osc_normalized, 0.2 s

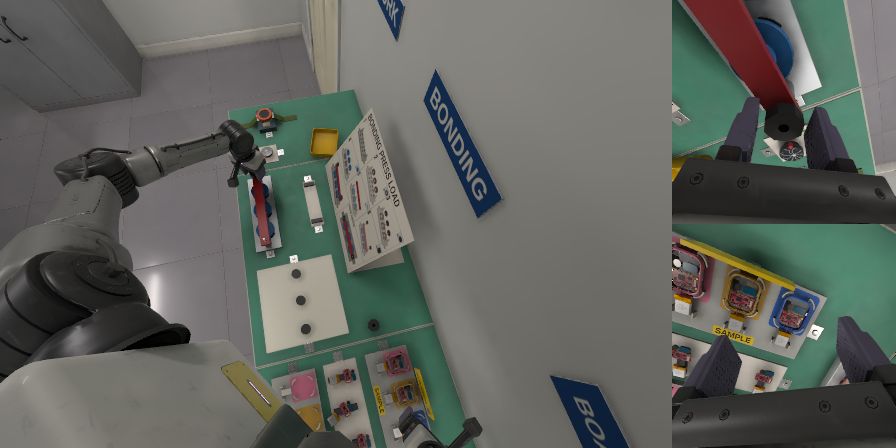R 160 -264 117, 18 -6 -98, -7 -100 5, 94. L 391 567 75, 0 0 -100, -29 96 0, 46. Base. Head 41 69. Camera 202 37 845, 27 24 -93, 65 -76 0

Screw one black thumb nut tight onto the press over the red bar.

[0.000, 0.000, 0.000, 0.000, 0.000, 0.000, -1.00, 0.000, 0.000, 0.000, 0.000, 0.000, 0.360, 0.01, 0.000, 0.000, 0.000, 0.000, 0.000]
